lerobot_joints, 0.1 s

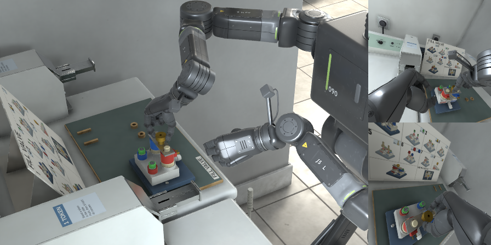R joints 93 41 -92 107 58 -104 112, 493 -223 141, 1 1 -100, 65 -76 0, 14, tips 13 27 124, 15 66 125, 7 45 63, -10 42 56, -22 42 51. L joints 68 37 -69 127 36 -60 115, 430 -42 214, 7 -81 -58, -100 -8 0, 6, tips 15 -31 124, 15 -63 126, 6 -43 74, -10 -40 66, -21 -39 59. Torso joints 374. Base. Camera 1008 991 1141, -35 -73 -59, -89 46 -3
{"right_j1.pos": 92.7, "right_j2.pos": 41.0, "right_j3.pos": -91.7, "right_j4.pos": 107.2, "right_j5.pos": 57.8, "right_j6.pos": -104.2, "right_j7.pos": 111.9, "right_grip.pos": 14, "right_thumb_x.pos": 13.2, "right_thumb_y.pos": 26.6, "right_thumb_z.pos": 124.5, "right_index_x.pos": 15.5, "right_index_y.pos": 65.6, "right_index_z.pos": 125.0, "right_middle_x.pos": 6.7, "right_middle_y.pos": 44.9, "right_middle_z.pos": 62.6, "right_ring_x.pos": -9.7, "right_ring_y.pos": 42.4, "right_ring_z.pos": 56.0, "right_little_x.pos": -21.9, "right_little_y.pos": 41.7, "right_little_z.pos": 51.2, "left_j1.pos": 68.2, "left_j2.pos": 37.1, "left_j3.pos": -68.8, "left_j4.pos": 126.8, "left_j5.pos": 36.3, "left_j6.pos": -59.8, "left_j7.pos": 115.3, "left_grip.pos": 7, "left_thumb_x.pos": 15.1, "left_thumb_y.pos": -31.5, "left_thumb_z.pos": 124.1, "left_index_x.pos": 15.3, "left_index_y.pos": -62.6, "left_index_z.pos": 125.6, "left_middle_x.pos": 5.9, "left_middle_y.pos": -43.3, "left_middle_z.pos": 74.1, "left_ring_x.pos": -10.0, "left_ring_y.pos": -40.0, "left_ring_z.pos": 65.9, "left_little_x.pos": -21.4, "left_little_y.pos": -39.3, "left_little_z.pos": 59.2, "t1.pos": 374.2, "forward.pos": 0.0, "left.pos": 0.0, "turn_left.pos": 0.0}

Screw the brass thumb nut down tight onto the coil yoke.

{"right_j1.pos": 93.3, "right_j2.pos": 39.1, "right_j3.pos": -92.4, "right_j4.pos": 105.1, "right_j5.pos": 59.5, "right_j6.pos": -107.0, "right_j7.pos": 116.1, "right_grip.pos": 0, "right_thumb_x.pos": 18.2, "right_thumb_y.pos": 43.6, "right_thumb_z.pos": 119.5, "right_index_x.pos": 17.0, "right_index_y.pos": 51.7, "right_index_z.pos": 121.6, "right_middle_x.pos": 6.7, "right_middle_y.pos": 45.0, "right_middle_z.pos": 62.6, "right_ring_x.pos": -10.7, "right_ring_y.pos": 43.4, "right_ring_z.pos": 56.0, "right_little_x.pos": -21.5, "right_little_y.pos": 41.7, "right_little_z.pos": 51.1, "left_j1.pos": 68.1, "left_j2.pos": 37.1, "left_j3.pos": -68.8, "left_j4.pos": 126.9, "left_j5.pos": 36.2, "left_j6.pos": -59.8, "left_j7.pos": 115.4, "left_grip.pos": 7, "left_thumb_x.pos": 15.6, "left_thumb_y.pos": -31.5, "left_thumb_z.pos": 124.0, "left_index_x.pos": 15.1, "left_index_y.pos": -62.4, "left_index_z.pos": 124.9, "left_middle_x.pos": 6.2, "left_middle_y.pos": -43.4, "left_middle_z.pos": 73.8, "left_ring_x.pos": -10.0, "left_ring_y.pos": -40.0, "left_ring_z.pos": 65.8, "left_little_x.pos": -21.1, "left_little_y.pos": -39.4, "left_little_z.pos": 59.3, "t1.pos": 374.4, "forward.pos": 0.1, "left.pos": 0.1, "turn_left.pos": 0.0}
